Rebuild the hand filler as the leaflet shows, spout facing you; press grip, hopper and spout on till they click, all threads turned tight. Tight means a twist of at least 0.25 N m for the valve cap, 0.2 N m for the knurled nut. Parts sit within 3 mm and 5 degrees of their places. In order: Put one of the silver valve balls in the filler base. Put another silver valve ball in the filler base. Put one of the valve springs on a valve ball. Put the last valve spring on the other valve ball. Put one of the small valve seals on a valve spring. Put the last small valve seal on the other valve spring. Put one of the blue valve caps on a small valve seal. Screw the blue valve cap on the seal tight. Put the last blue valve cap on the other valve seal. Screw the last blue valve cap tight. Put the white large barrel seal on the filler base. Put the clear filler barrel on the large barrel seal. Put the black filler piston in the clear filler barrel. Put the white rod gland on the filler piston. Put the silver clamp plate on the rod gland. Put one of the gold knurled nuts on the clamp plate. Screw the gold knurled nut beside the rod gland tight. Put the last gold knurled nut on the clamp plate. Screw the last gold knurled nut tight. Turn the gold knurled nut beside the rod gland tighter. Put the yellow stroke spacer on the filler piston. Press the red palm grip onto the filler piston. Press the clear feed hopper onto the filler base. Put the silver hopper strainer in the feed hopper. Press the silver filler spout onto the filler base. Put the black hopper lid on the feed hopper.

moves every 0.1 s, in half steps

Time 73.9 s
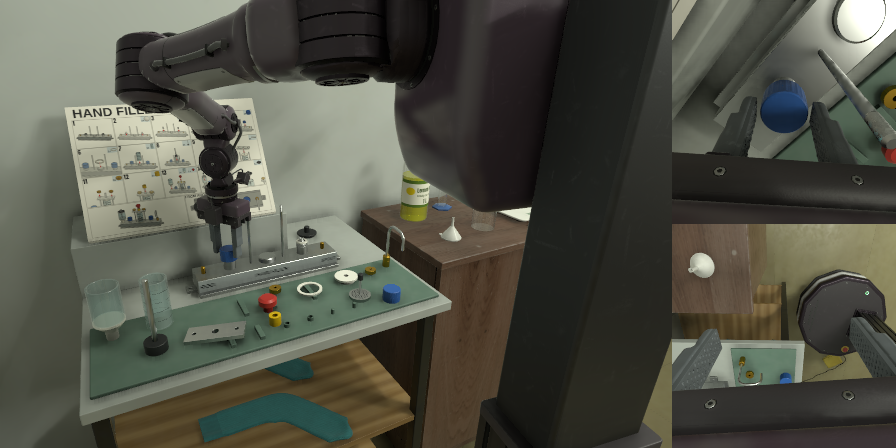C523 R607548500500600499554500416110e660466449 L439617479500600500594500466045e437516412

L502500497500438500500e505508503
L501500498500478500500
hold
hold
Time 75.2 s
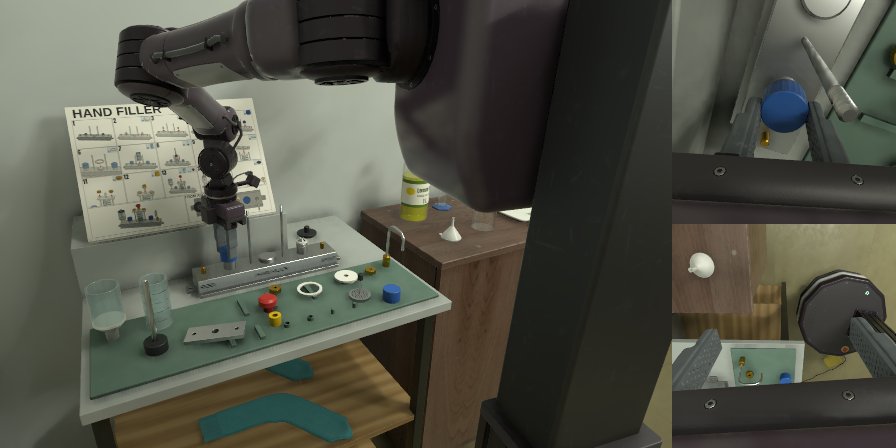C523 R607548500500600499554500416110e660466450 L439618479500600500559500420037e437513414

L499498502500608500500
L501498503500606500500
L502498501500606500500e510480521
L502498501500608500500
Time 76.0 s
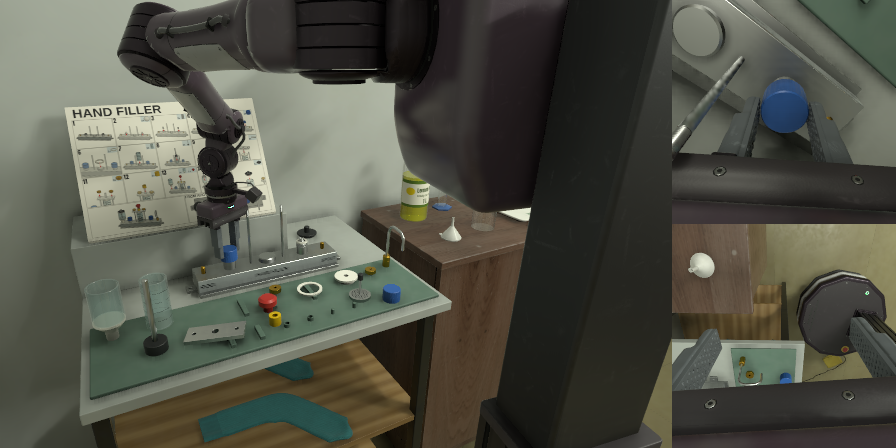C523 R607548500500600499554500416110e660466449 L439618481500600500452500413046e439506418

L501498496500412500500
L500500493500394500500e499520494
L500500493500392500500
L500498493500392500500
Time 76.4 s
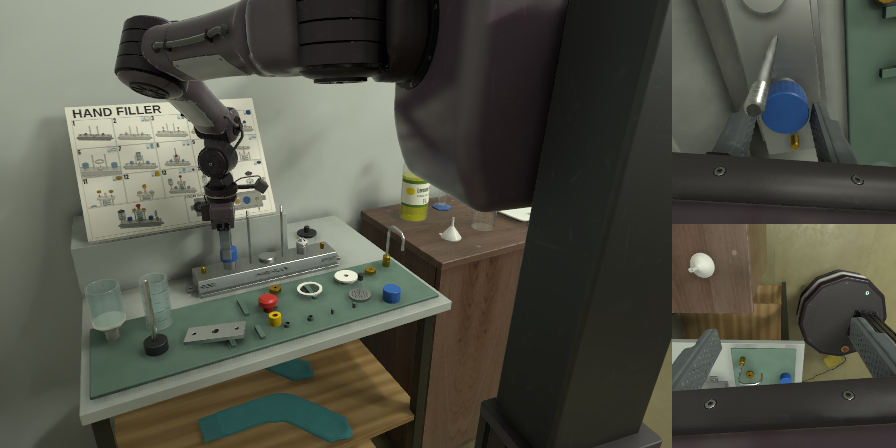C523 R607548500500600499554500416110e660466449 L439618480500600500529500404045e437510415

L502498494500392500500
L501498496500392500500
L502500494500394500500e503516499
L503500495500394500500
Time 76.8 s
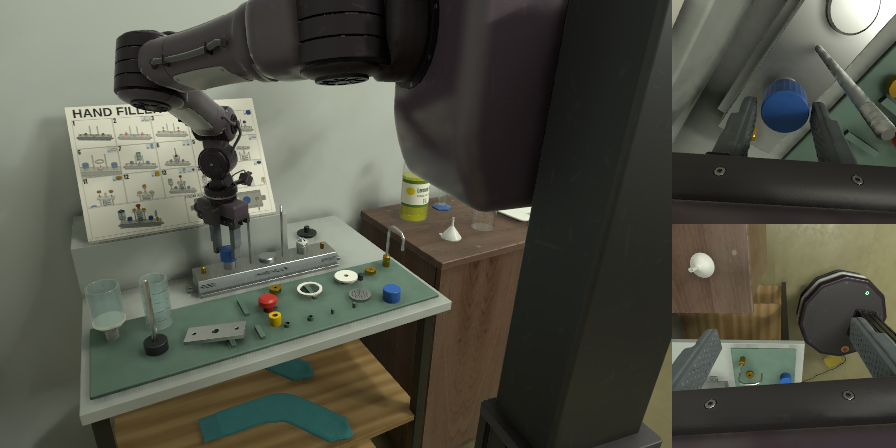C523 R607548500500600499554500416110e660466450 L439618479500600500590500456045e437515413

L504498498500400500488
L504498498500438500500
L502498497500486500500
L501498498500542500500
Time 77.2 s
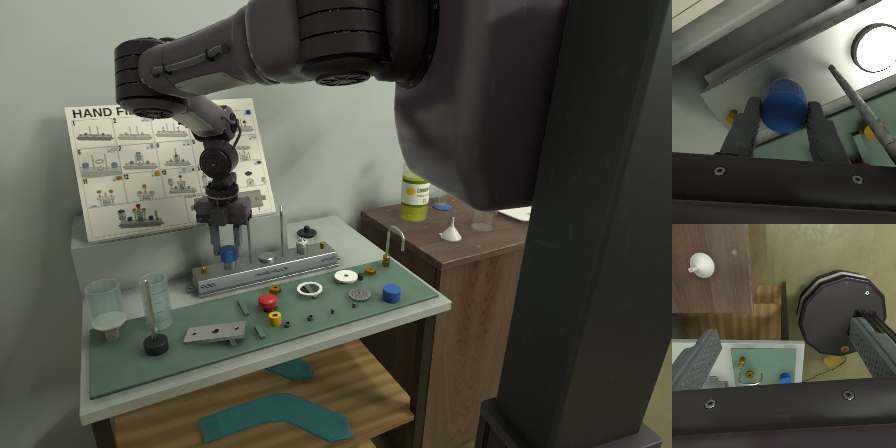C523 R607548500500600499554500416110e660466450 L440618479500600500599500486038e437517412

L498498499500586500500
L497498501500606500500e505480518
L497498501500610500494
L499498502500608500500
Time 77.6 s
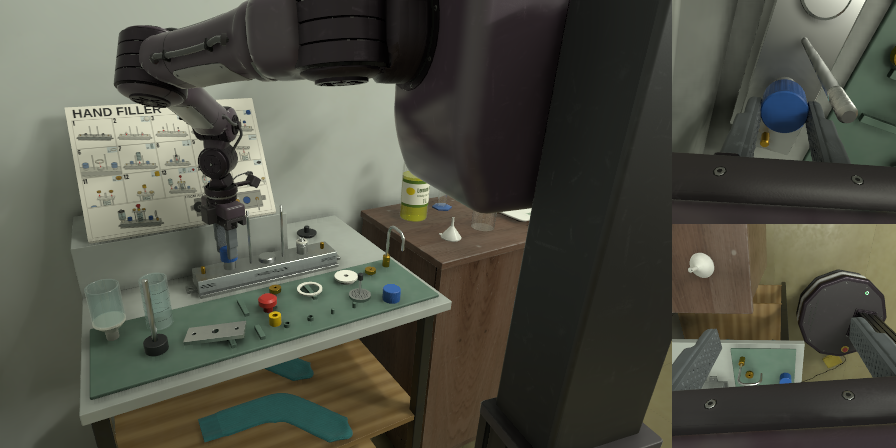C523 R607548500500600499554500416110e660466449 L439618479500600500559500420037e437513413

L499498502500606500500
L499498502500608500500e510478521
L502498501500608500500
L502498501500608500500
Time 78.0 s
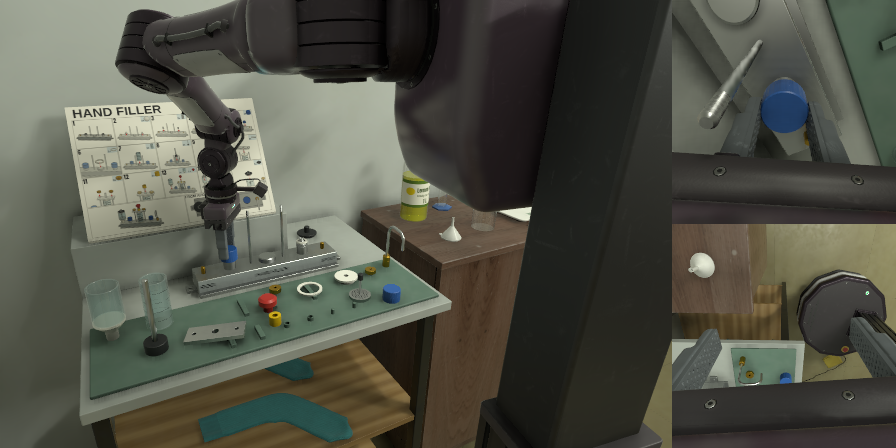C523 R607548500500600499554500416110e660466450 L439618480500600500482500402037e438509416

L502498501500600500510
L503498499500562500508
L501498498500514500500
L499498497500458500500
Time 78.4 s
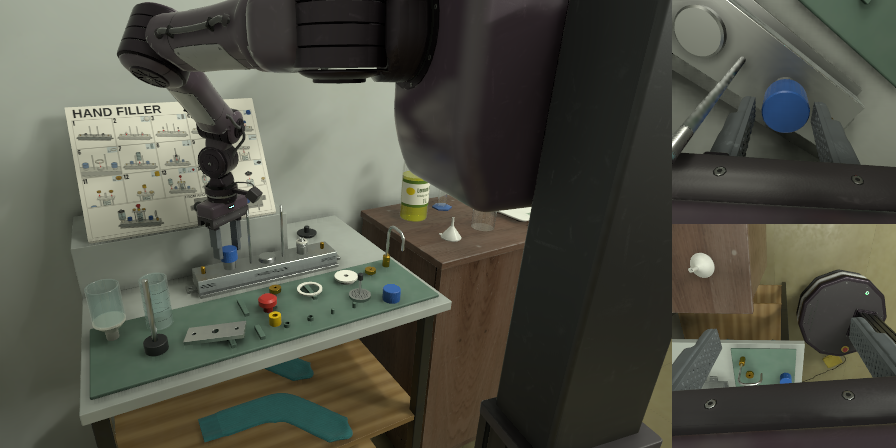C523 R607548500500600499554500416110e660466450 L439618481500600500452500412047e439507418

L499500494499412502500
L500500493499394502500e501520498
L500498493500392500500
L500498493500392500500
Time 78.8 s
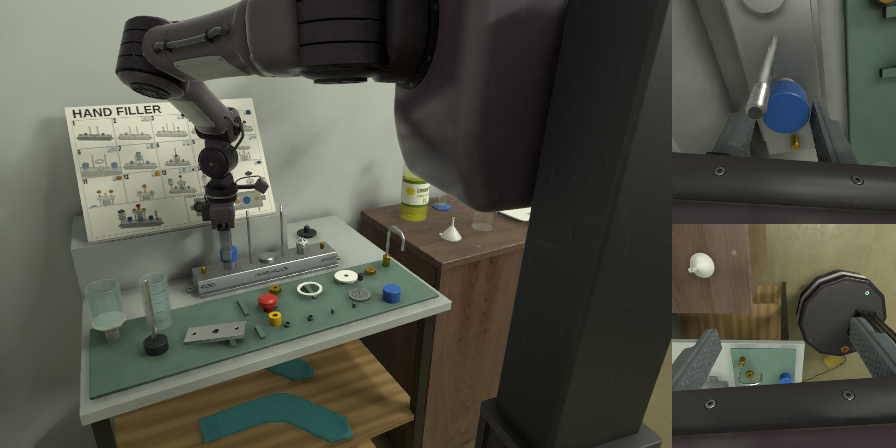C523 R607548500500600499554500416110e660466449 L439618480500600500529500404045e438510415

L500500493500392500500
L503500495500394500500
L503498495500392500500e502516497
L503498495500392500500
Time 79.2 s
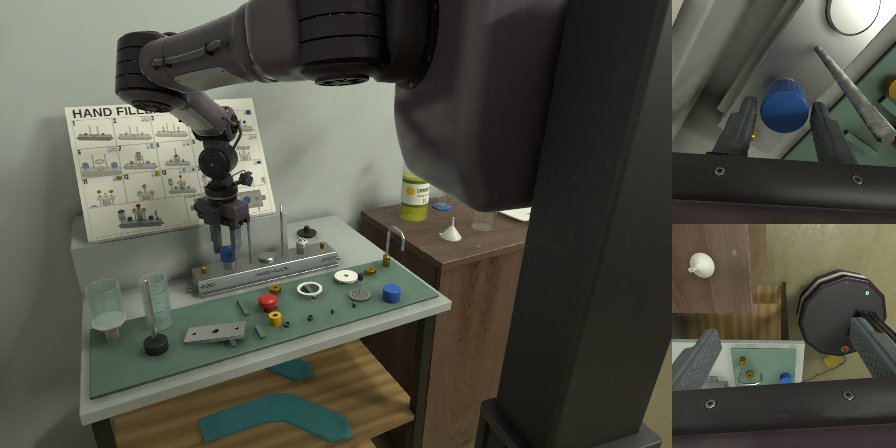C523 R607548500500600499554500416110e660466449 L439618479500600500590500456045e437515413

L504498498500400500488
L502500497500438500500
hold
L501498498500498500500
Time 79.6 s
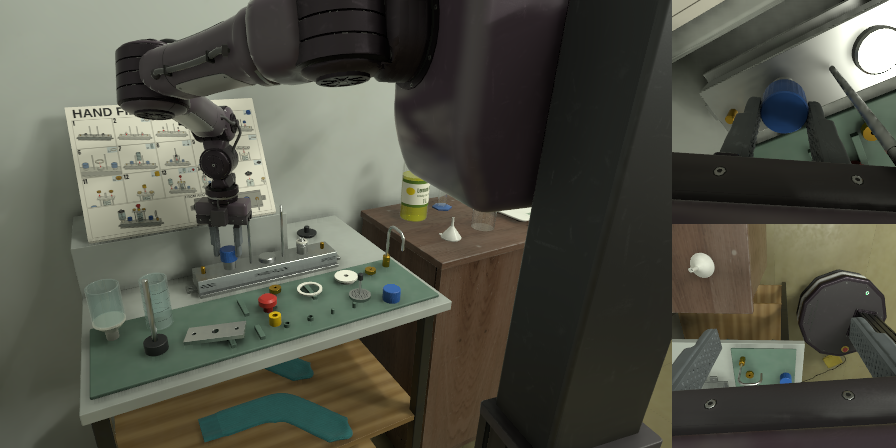C523 R607548500500600499554500416110e660466449 L440618479500600500600500493038e437517412

hold
hold
L501498498502500501494
hold
hold
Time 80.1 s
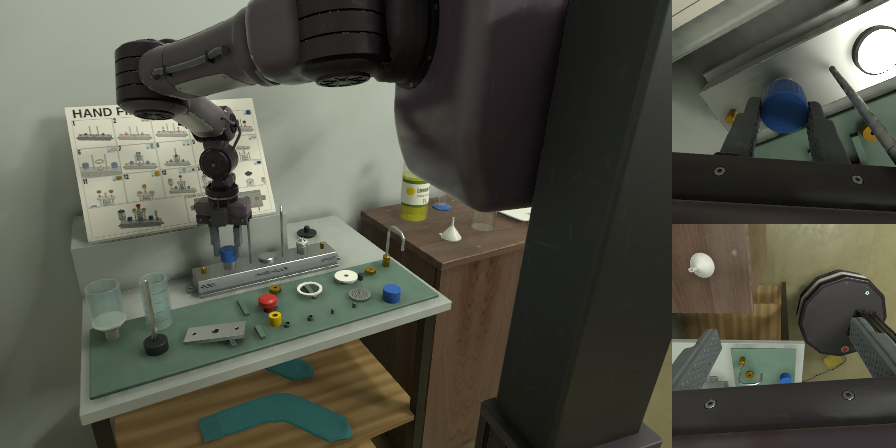C523 R607548500500600499554500416110e660466450 L440618479500600500600500493037e437517412

L498498499500546500500
L497498501500592500500e506482513
L497498501500608500500
L497498501500608500500
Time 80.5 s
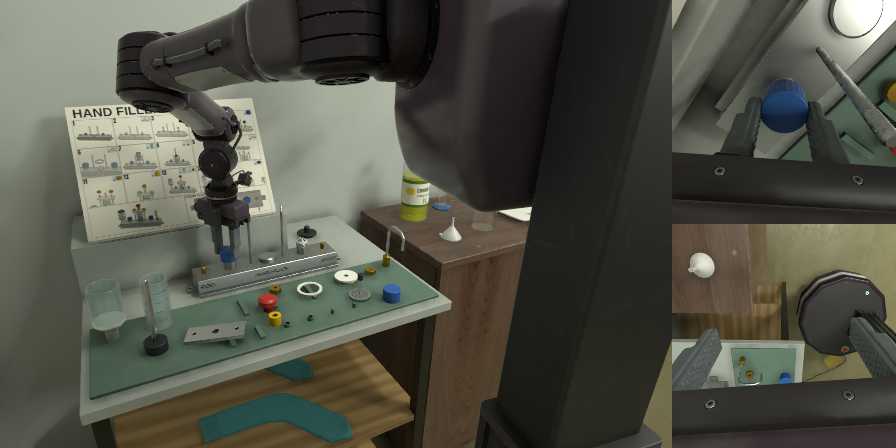C523 R607548500500600499554500416110e660466450 L439618479500600500581500442037e437515413

L499498502500608500500
L499498502500608500500e508478517
L501498503500608500500
L502498501500606500500
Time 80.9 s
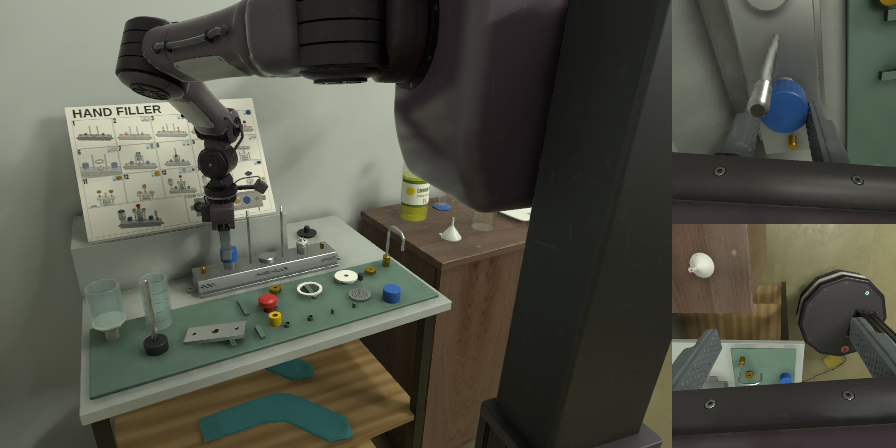C523 R607548500500600499554500416110e660466450 L439618480500600500512500401037e438510416

L502498501500606500500
L502498501500600500510
L503498499500564500508
L501498498500516500500
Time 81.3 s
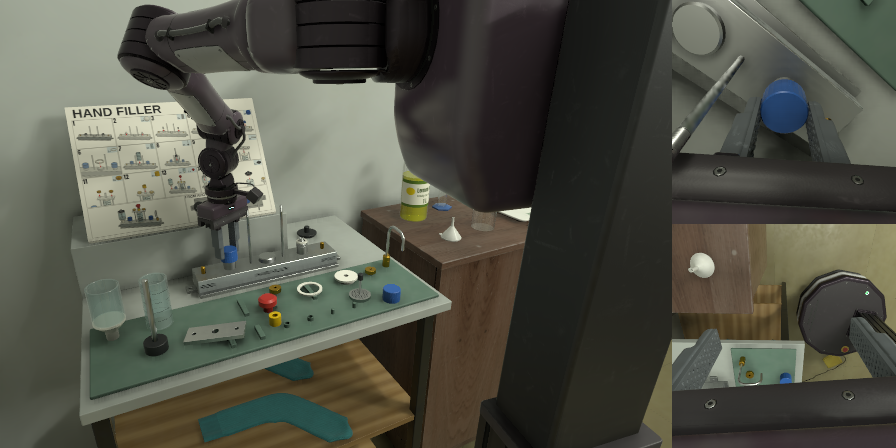C523 R607548500500600499554500416110e660466450 L439618480500600500447500415037e439507418

L501498496500458500500e503504502
L500498493500412500500
L500498493500394500500
L500500493500392500500
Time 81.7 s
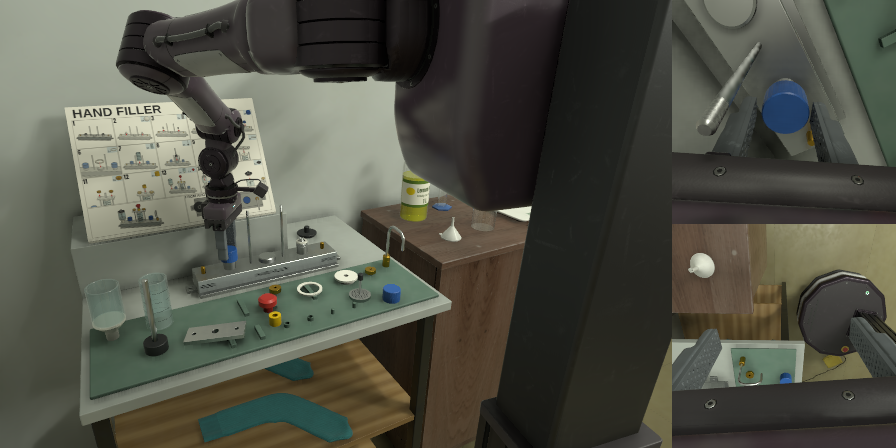C523 R607548500500600499554500416110e660466449 L439618480500600500498500400045e438510416

L499500494500392500500
L501498496500392500500e502518501
L502498494500392500500
L503498495500392500500
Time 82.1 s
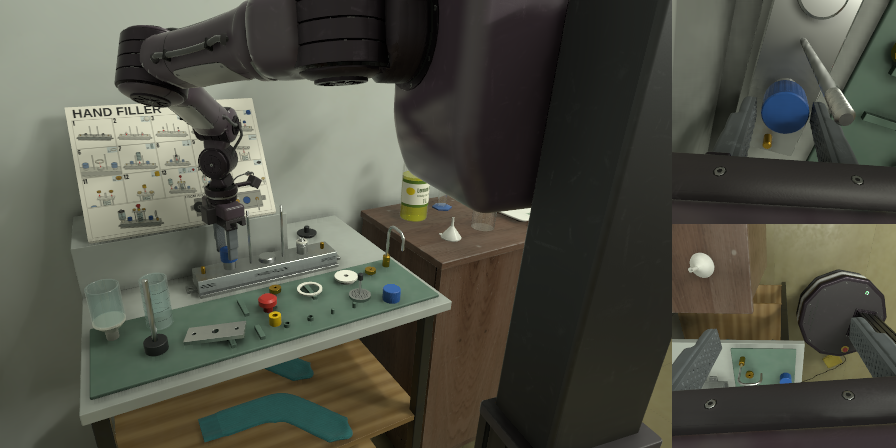C523 R607548500500600499554500416110e660466449 L439618479500600500572500431045e437514413

L503498495500392500500
L503498495500400500488
L502500497500438500500
L501500498500486500500
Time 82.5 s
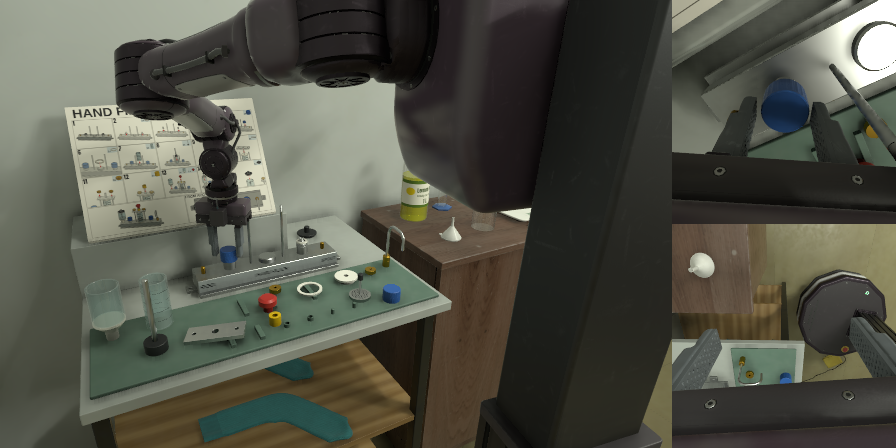C523 R607548500500600499554500416110e660466449 L439618479500600500600500492045e437518411

L500498500500544500500e506488513
L500498500500588500500
L497498501500606500500
L497498501500608500500
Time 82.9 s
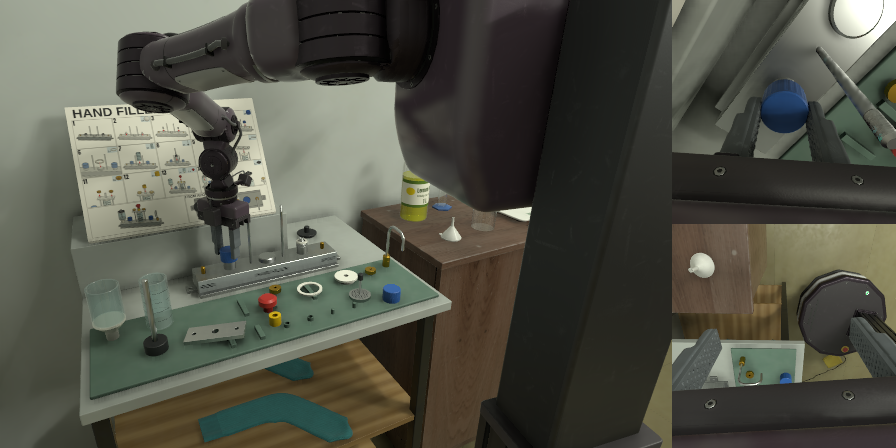C523 R607548500500600499554500416110e660466450 L439618479500600500581500441037e437515413

L499498502500608500494
L499498502500608500500e508480517
L501498503500606500500
L502498501500608500500
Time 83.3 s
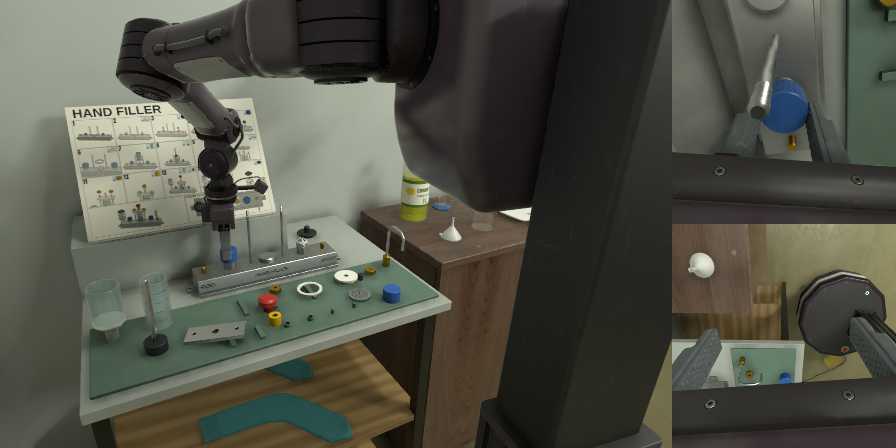C523 R607548500500600499554500416110e660466450 L439618480500600500513500401037e438511416

L502498501500608500500e511476517
L502498501500600500510
L503498499500562500508
L501498498500514500500
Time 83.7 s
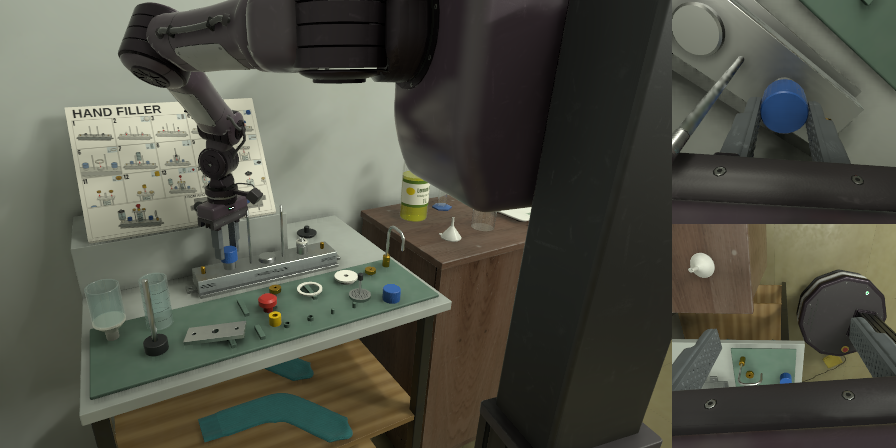C523 R607548500500600499554500416110e660466450 L439618480500600500447500415037e439507418

L501498496500458500500
L497498493500412500500
L499498494500394500500
L502498494500392500500
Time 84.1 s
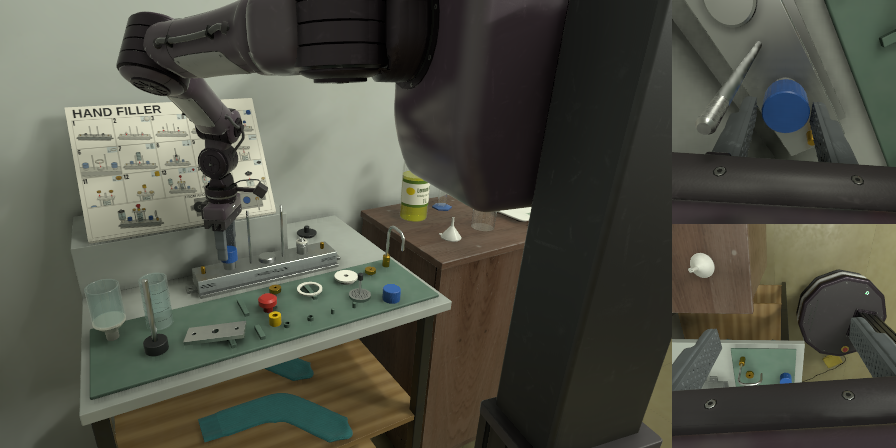C523 R607548500500600499554500416110e660466449 L439618480500600500498500400045e438510416

L500500493500392500500e500518493
L502500494500392500500
L502498497500392500500
L503498495500394500500
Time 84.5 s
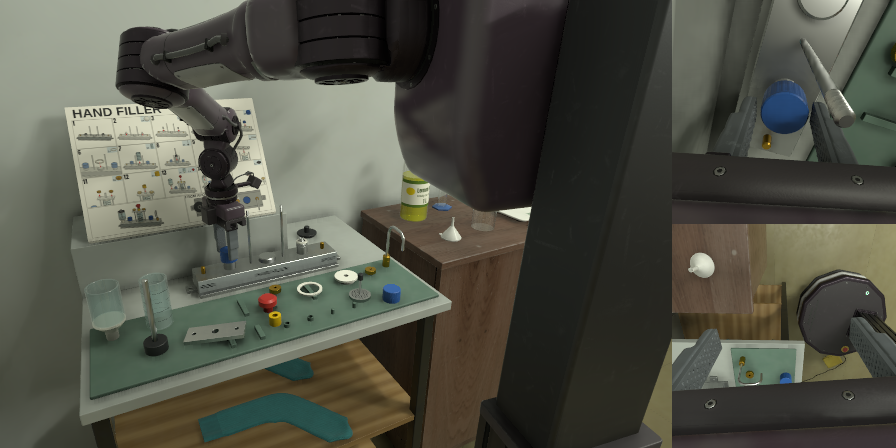C523 R607548500500600499554500416110e660466449 L439618479500600500572500431045e437514413

L503498495500394500500
L503498495500400500488e503514502
L502498497500438500500
L501498498500478500500
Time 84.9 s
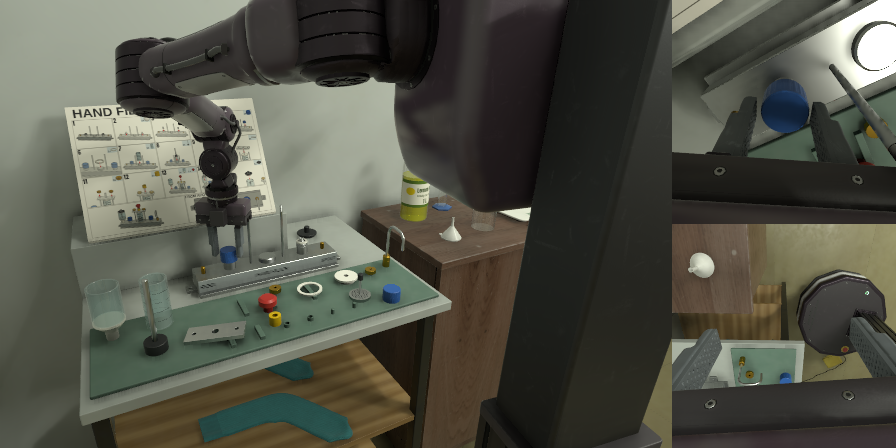C523 R607548500500600499554500416110e660466449 L439618479500600500600500491045e437517412

hold
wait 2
L501500498500500500494
hold
hold
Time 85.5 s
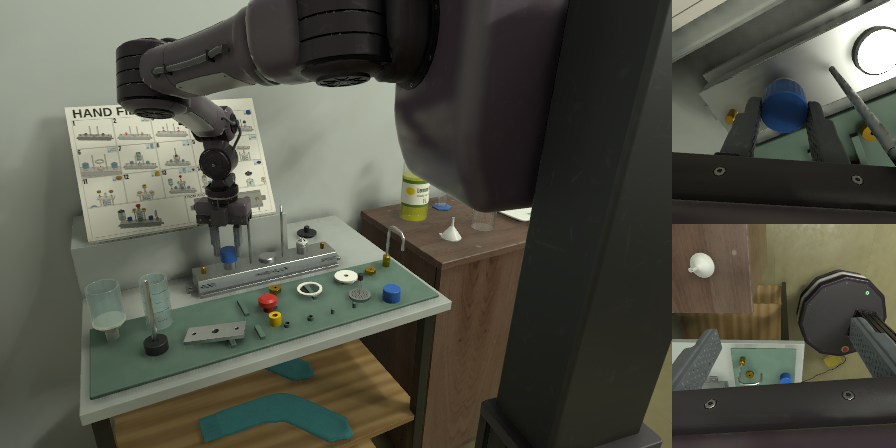C523 R607548500500600499554500416110e660466450 L440618479500600500600500493037e437517412

L498500499500546500500
L498500499500592500500
L497500501500608500500
L497500501500608500500
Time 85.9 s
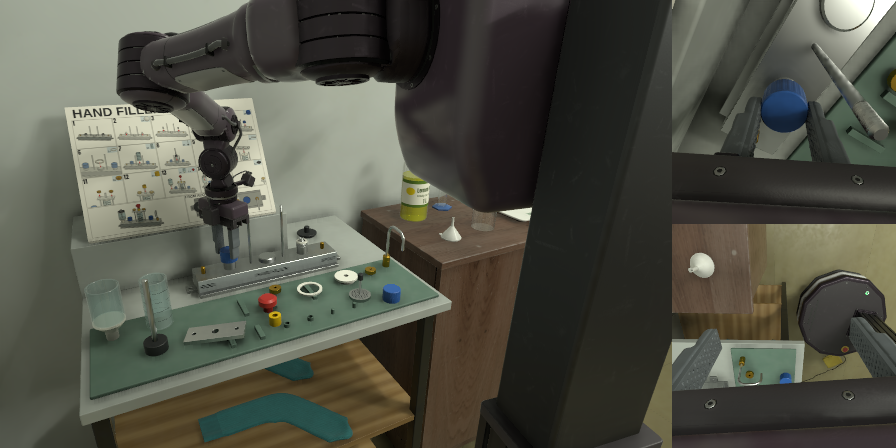C523 R607548500500600499554500416110e660466450 L439618479500600500575500433037e437515413

L499500502500608500500e507478514
L499500502500608500500
L499500502500608500500
L502500501500606500500
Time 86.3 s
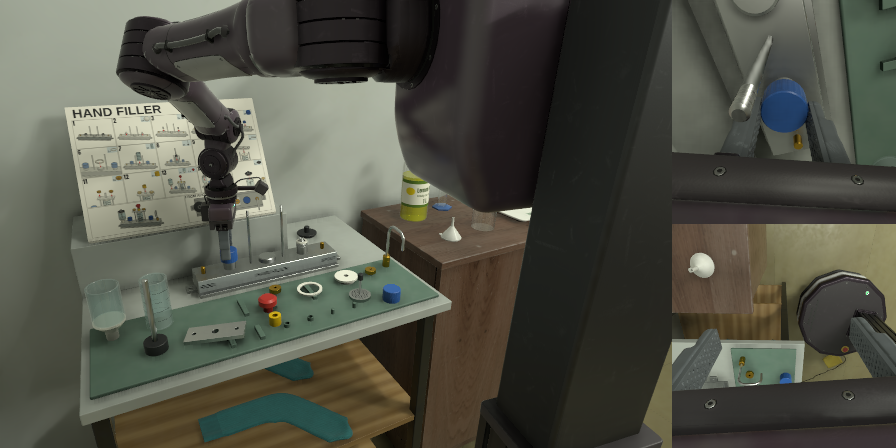C523 R607548500500600499554500416110e660466450 L439618480500600500502500400037e438511416

L502500501500606500500e510482521
L502500501500600500510
L502500501500564500508
L501500498500516500500
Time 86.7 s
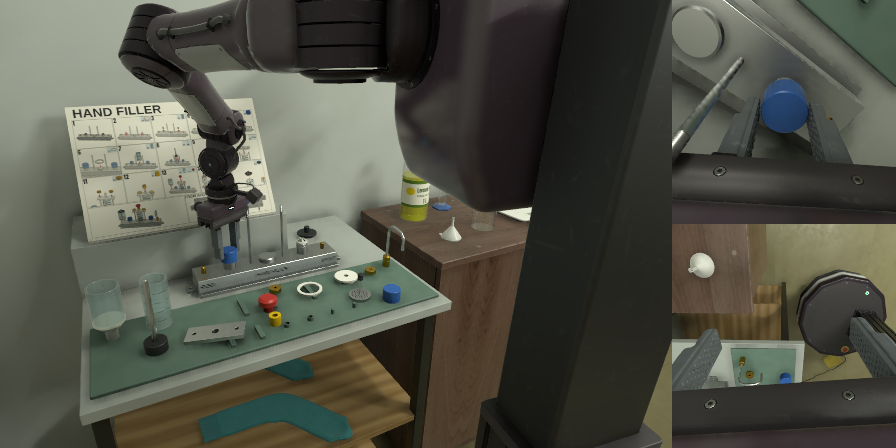C523 R607548500500600499554500416110e660466450 L439618481500600500447500415046e439507418

L499500497500458500500
L499498494500412500500
L498498492500394500500e499516494
L500498493500390500500
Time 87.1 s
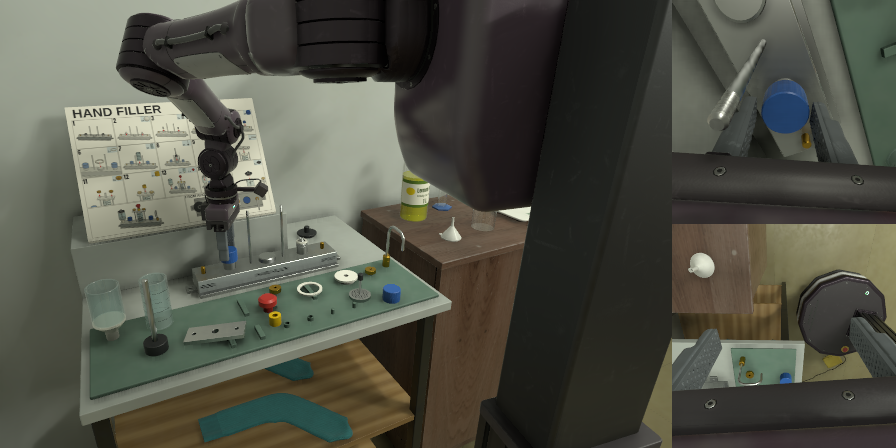C523 R607548500500600499554500416110e660466449 L439618480500600500508500400045e438510416

L502498494500392500500
L502500494500392500500
L502500494500392500500
L503498495500394500500
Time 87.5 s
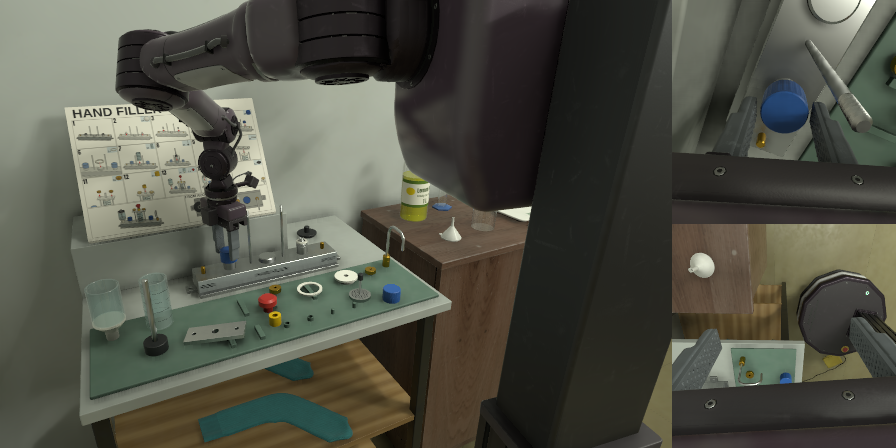C523 R607548500500600499554500416110e660466450 L439618479500600500579500439045e437514413

L502498497500394500500
L502498497500400500488e504512505
L502498497500436500500
L503498499500486500500
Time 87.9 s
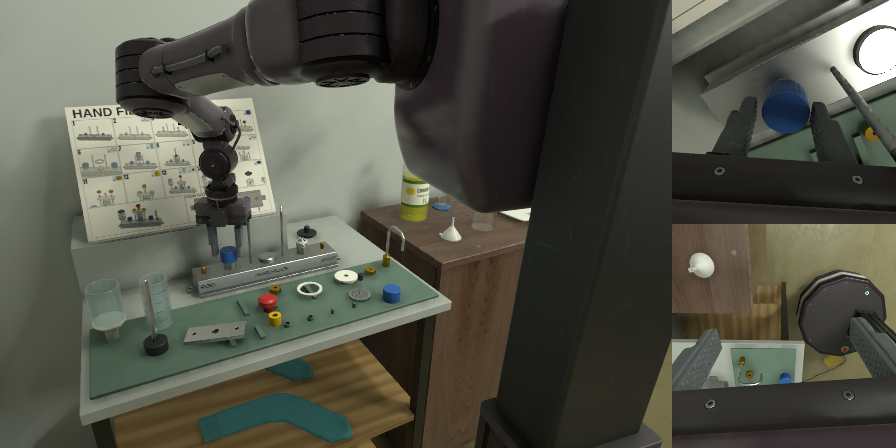C523 R607548500500600499554500416110e660466449 L439618479500600500600500492045e437517412

L501500498500544500500
L498500499500588500500
L498498499500606500500
L497498501500608500500
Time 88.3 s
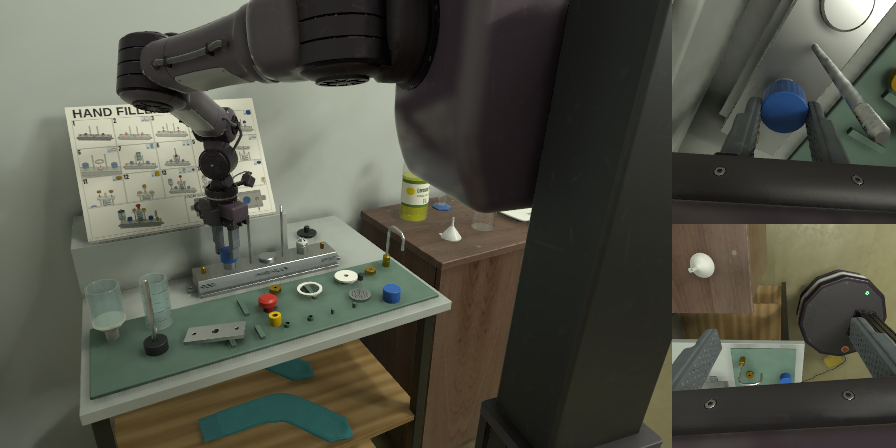C523 R607548500500600499554500416110e660466449 L439618479500600500575500433037e437515413

L497498501500608500494
L499498502500608500500e509476515
L499500502500606500500
L499500502500606500500
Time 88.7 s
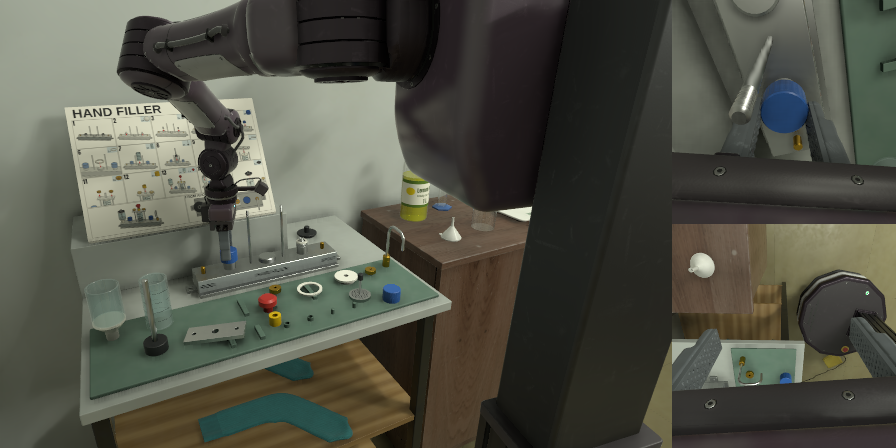C523 R607548500500600499554500416110e660466450 L439618480500600500502500400037e438511416

L502500501500608500500
L502500501500600500510
L500498500500562500508
L501498498500516500500
